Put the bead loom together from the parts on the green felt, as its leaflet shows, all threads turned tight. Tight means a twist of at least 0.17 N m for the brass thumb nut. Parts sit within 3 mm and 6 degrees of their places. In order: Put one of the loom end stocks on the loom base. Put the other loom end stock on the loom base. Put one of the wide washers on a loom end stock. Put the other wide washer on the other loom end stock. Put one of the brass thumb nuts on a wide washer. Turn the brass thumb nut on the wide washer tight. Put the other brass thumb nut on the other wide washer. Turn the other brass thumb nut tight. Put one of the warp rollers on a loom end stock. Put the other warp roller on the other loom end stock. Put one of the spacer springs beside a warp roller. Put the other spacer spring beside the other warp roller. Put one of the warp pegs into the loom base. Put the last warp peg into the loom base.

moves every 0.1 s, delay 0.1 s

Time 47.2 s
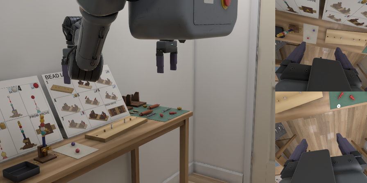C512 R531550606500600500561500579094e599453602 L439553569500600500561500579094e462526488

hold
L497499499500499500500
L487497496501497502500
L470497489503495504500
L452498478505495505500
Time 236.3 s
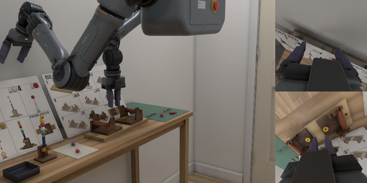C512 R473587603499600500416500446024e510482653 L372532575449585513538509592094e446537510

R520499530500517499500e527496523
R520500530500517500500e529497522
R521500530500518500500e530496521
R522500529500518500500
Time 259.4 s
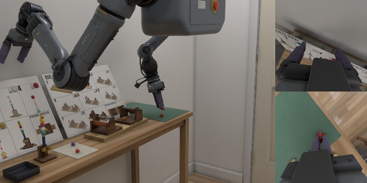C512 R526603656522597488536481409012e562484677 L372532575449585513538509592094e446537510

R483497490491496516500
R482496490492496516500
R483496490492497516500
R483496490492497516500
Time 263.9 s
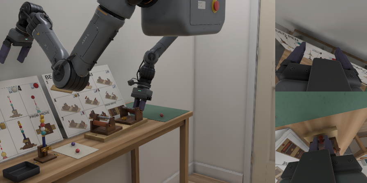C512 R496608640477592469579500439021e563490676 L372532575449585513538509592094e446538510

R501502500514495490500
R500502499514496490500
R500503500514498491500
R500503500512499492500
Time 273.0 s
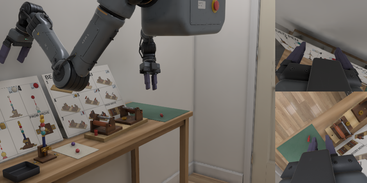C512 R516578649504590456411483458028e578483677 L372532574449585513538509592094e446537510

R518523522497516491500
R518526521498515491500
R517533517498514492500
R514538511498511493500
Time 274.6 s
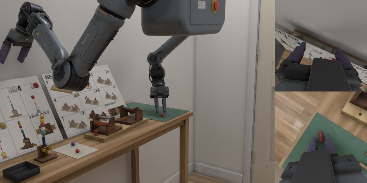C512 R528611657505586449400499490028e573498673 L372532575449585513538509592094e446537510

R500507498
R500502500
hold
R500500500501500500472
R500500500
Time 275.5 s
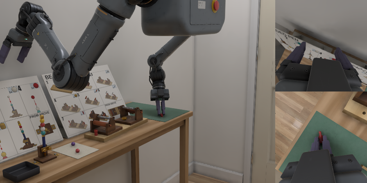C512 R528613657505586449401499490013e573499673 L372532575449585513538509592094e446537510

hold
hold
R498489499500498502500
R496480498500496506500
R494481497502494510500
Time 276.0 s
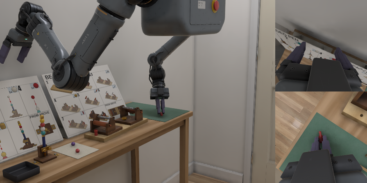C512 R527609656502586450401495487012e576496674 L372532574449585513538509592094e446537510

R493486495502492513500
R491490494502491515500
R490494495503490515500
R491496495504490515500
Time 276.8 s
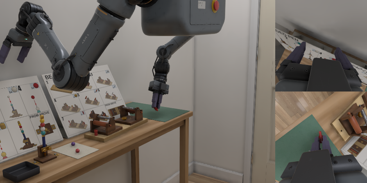C512 R519603652478588457419459457012e589491673 L372532575449585513538509592094e446537510

R491498495506490514500e511496498
R491498495506491514500
R491497495506491514500
R491497496507491514500
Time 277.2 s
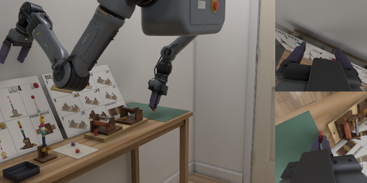C512 R516602650467586461434449444012e592490673 L372532574449585513538509592094e446537510

R491497495508491514500
R492497495508491513500
R492497495508491513500
R491497495508491513500
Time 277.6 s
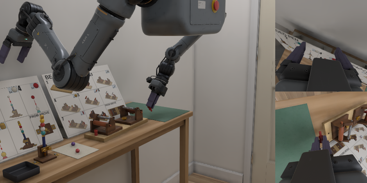C512 R512600648455582465454446430012e596489671 L372532574449585513538509592094e446537510

R491497495509492513500
R491497495509492513500
R491496495509492513500
R491497496510492513500
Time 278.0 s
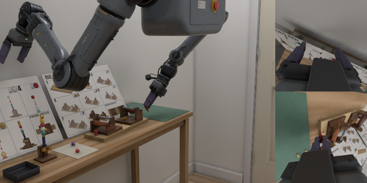C512 R508599646444577470475449418012e599490670 L372532575449585513538509592094e446537510

R491497496511492513500
R492497494511492512500
R492497494511493512500
R492498495511493512500
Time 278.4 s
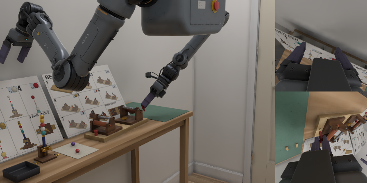C512 R504598644433570474495461408012e600491670 L372532575449585513538509592094e446537510

R491498496511493512500
R491498496512493512500
R492499495512494511500e494507500
R492501494512494511500
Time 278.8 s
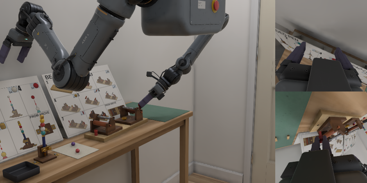C512 R500597641423560479512481403012e598495669 L372532575449585513538509592094e446537510

R491502496512495511500
R493508496510496509500
R496511497508497507500
R498508498
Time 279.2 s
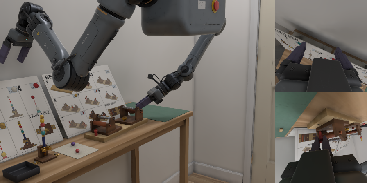C512 R497599640417553482520497402012e596500668 L372532574449585513538509592094e446537510

R500503499501500501500
hold
hold
R500506500
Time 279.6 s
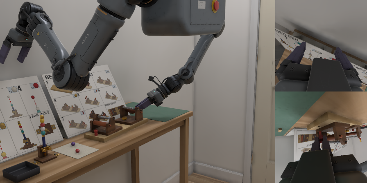C512 R496600639416551483520500402012e595502667 L372532575449585513538509592094e446537510

R500512501500500501500
R500513500
R500511499
R500510500
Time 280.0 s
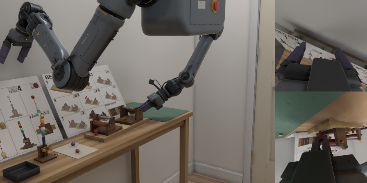C512 R496605640415551483520500402012e593505667 L372532574449585513538509592094e446537510

R500509500
R500505500
hold
hold
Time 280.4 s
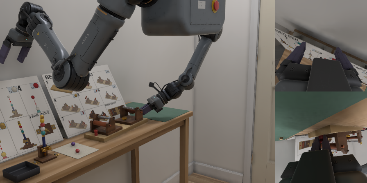C512 R496608640416551483520500402012e592508666 L372532575449585513538509592094e446537510

R500500500500500500510
R500500500500500500509
hold
hold
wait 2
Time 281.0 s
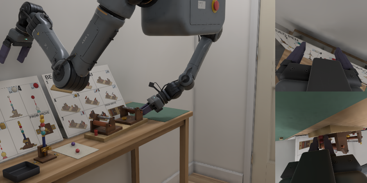C512 R496608640416551483520500402021e592508666 L372532575449585513538509592094e446537510

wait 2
R507488502
R515475504500500500539
R524466508
R528461509
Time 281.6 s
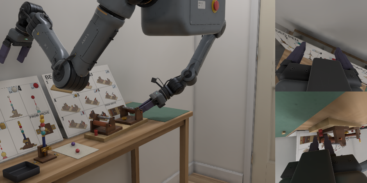C512 R501601641416551483520500402021e596503667 L372532575449585513538509592094e446537510

R531458510
R531459511
R529463511
R526472509
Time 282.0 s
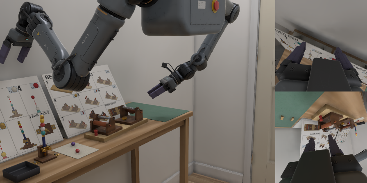C512 R515583645416551483520500402051e612485666 L372532575449585513538509592094e446537510

R518489506
R509504504
R503507501
hold
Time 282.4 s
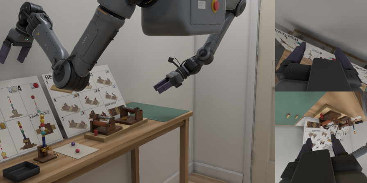C512 R521579648416551483520500402060e618477663 L372532574449585513538509592094e446538510

hold
hold
hold
hold
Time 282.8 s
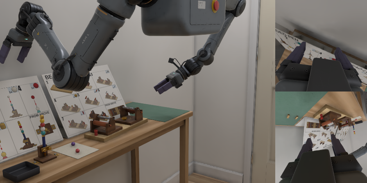C512 R522579648416551483520500402060e618477663 L372532575449585513538509592094e446537510

hold
hold
hold
hold
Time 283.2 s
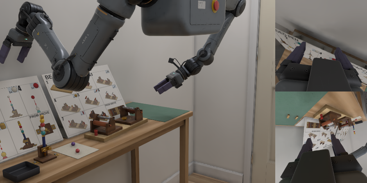C512 R522579648416551483520500402060e618477663 L372532575449585513538509592094e446537510

done
